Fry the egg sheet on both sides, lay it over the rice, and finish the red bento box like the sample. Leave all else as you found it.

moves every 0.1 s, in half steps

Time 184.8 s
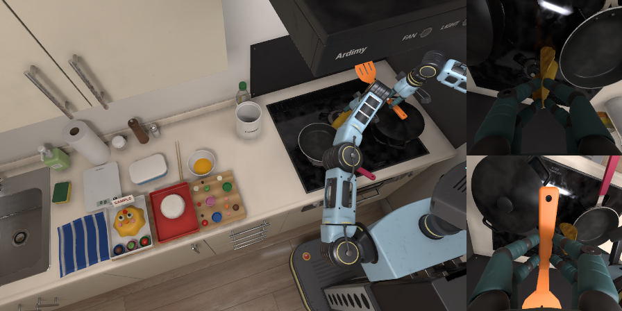C563 R641730422491599513418500443015t519487630i519518631m481515631r481486630e704682365 L611754426496595530413511452000t519505632i519490633m481492632r481506631e571702344

L473510479504500507500
L457518468509498511500
L446522458510498513500e431460491
L445530452511500510500e457418472
L440534452508502502500e493388455
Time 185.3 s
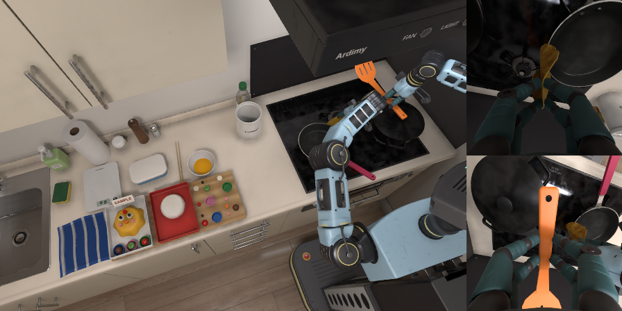C563 R641730422491599513418500443015t519487630i519518631m481515631r481486630e704682364 L602758420489593536412508453000t519505632i519490633m481492632r481506631e559694342

L435540455506500494500e506392449
L431540460506500487500e497420457
L432544462505500481500e474452469
L435546463504504476500e453472477
L438546460503506470500
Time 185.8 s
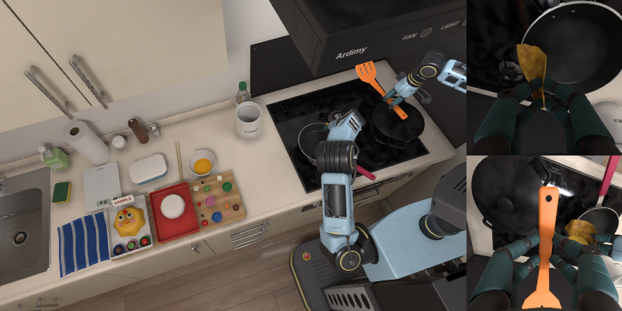C563 R641730422491599513418500443015t519487630i519518631m481515631r481486630e704682365 L589767411498591541413519454000t519505632i519490633m481492632r481506631e556676333

L441544461501506464500
L440542459500506458500
L441540461497508450500
L440536459497510445500
L438532460498510443500
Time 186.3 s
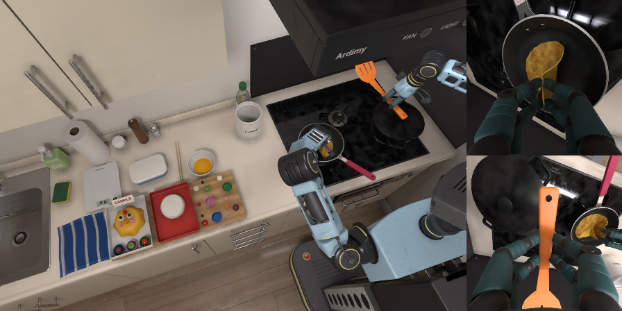C563 R641730422491599513418500443015t519487630i519518631m481515631r481486630e704682364 L578776404530587540421546459000t519505632i519490633m481492632r481506631e528684328

L438526460503510444500
L439518462509506443500
L443510465514504447500
L444508466516502450500
L451508469518502456500
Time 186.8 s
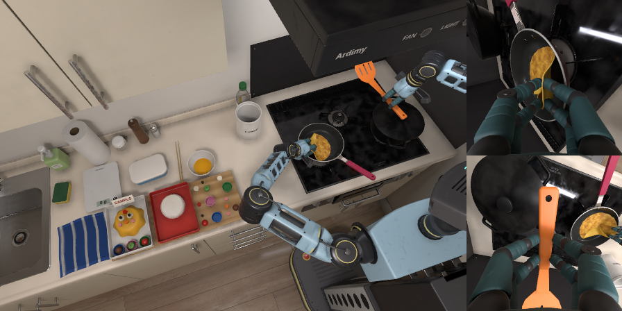C563 R641730422491599513418500443015t519487630i519518631m481515631r481486630e704682364 L566780396563565542444576466000t519505632i519490633m481492632r481506631e501713309

L455510473517502463500
L466510479515500474500
L475508482512500481500
L487504489
L496502493
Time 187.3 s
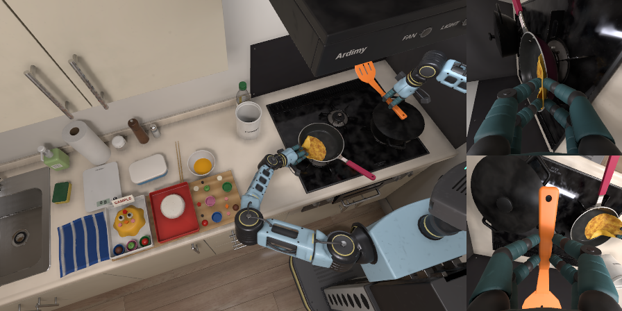C563 R641730422491599513418500443015t519487630i519518631m481515631r481486630e704682365 L558782392574547547460588474000t519504632i519490633m481492632r481506631e497726298

hold
hold
hold
hold
L502498499
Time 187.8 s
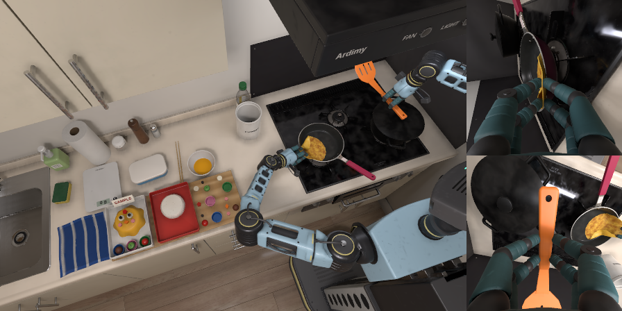C563 R641730422491599513418500443015t519487630i519518631m481515631r481486630e704682365 L558782392575547547461588475000t519504632i519491633m481492632r481506631e497726298

L504498500
hold
hold
hold
hold
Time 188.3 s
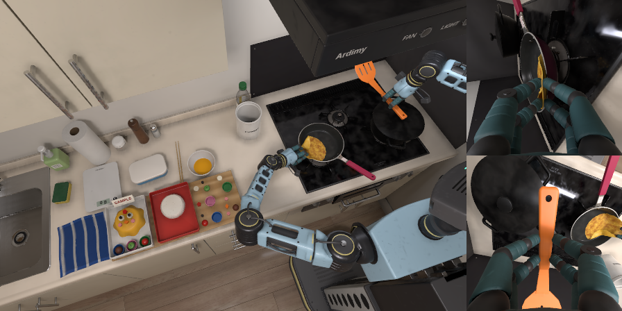C563 R641730422491599513418500443015t519487630i519518631m481515631r481486630e704682365 L559782392575547547461588475000t519504632i519490633m481492632r481506631e497726298

hold
hold
hold
hold
hold
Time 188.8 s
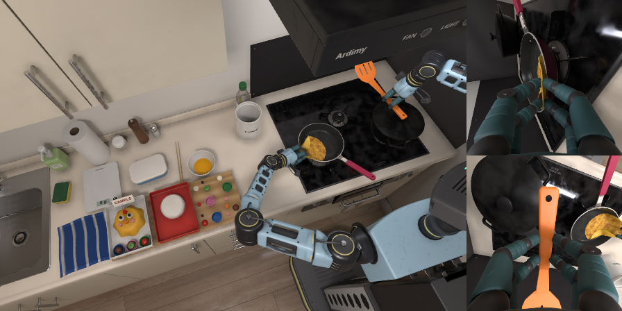C563 R641730422491599513418500443015t519487630i519518631m481515631r481486630e704682365 L559782392575547547461588475000t519504632i519490633m481492632r481506631e497726298

hold
hold
hold
hold
hold
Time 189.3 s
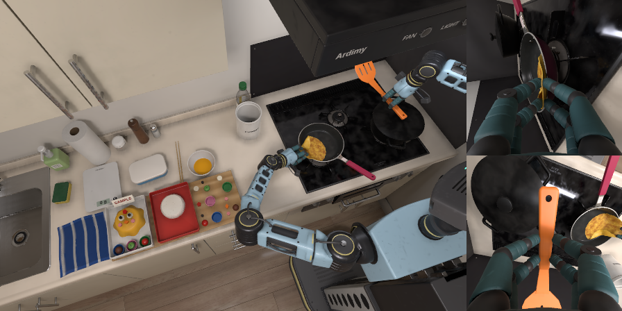C563 R641730422491599513418500443015t519487630i519518631m481515631r481486630e704682365 L559782392575547547461588475000t519504632i519490633m481492632r481506631e497726298

hold
hold
hold
hold
hold
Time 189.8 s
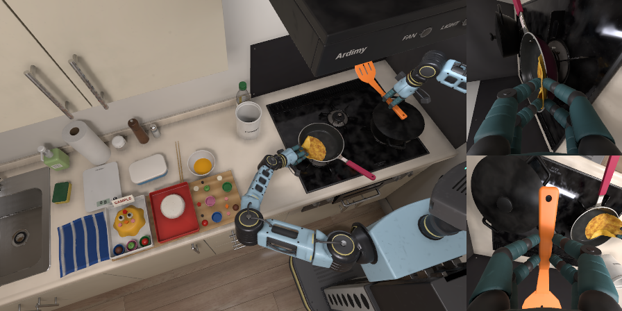C563 R641730422491599513418500443015t519487630i519518631m481515631r481486630e704682365 L559782392575547547461588475000t519504632i519490633m481492632r481506631e497726298

hold
hold
hold
hold
hold
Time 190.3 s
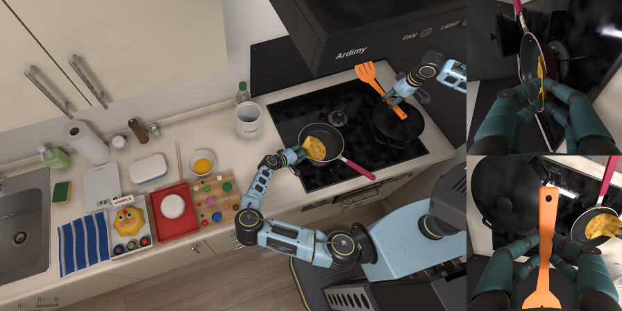C563 R641730422491599513418500443015t519487630i519518631m481515631r481486630e704682365 L559782392575547547461588475000t519504632i519490633m481492632r481506631e497726298

hold
hold
Ri501458470m501457468r501540472
hold
hold
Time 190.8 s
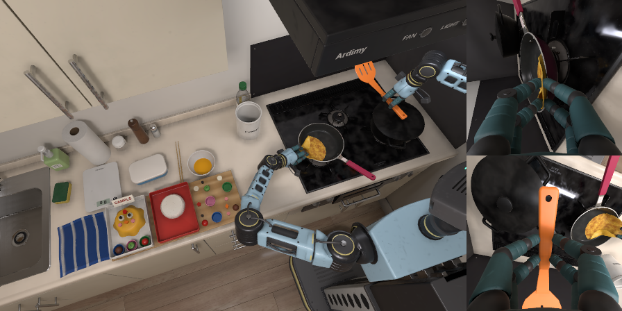C563 R641730422491599513418500443015t519487630i519518631m481515631r481486631e704682365 L559782392575547547461588475000t519504632i519490633m481492632r481506631e497726298

hold
hold
hold
hold
hold
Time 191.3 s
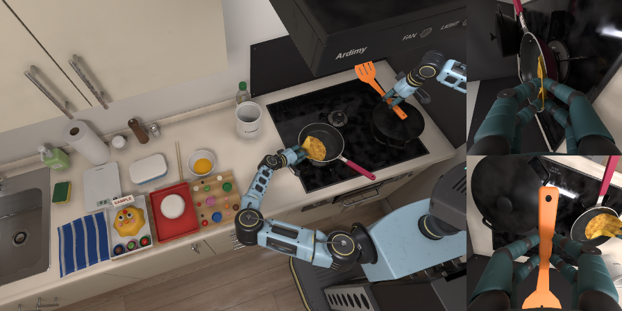C563 R641730422491599513418500443015t519487630i519518631m481515631r481486631e704682365 L559782392575547547461588475000t519504632i519490633m481492632r481506631e497726298

hold
hold
hold
hold
hold
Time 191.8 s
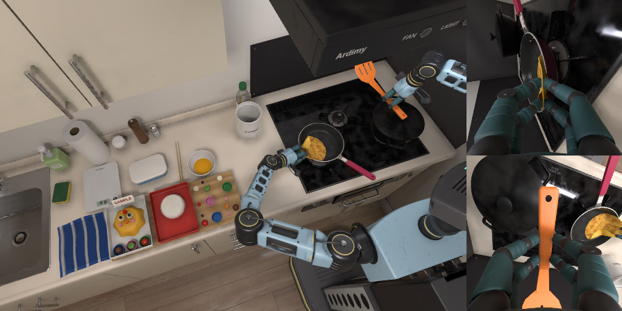C563 R641730422491599513418500443015t519487630i519518631m481515631r481486631e704682365 L559782392575547547461588475000t519504632i519491633m481492632r481506631e497726298

hold
L504484500497500507500
L506468501491500515500
L512444504482502528500
L515426509475504539500
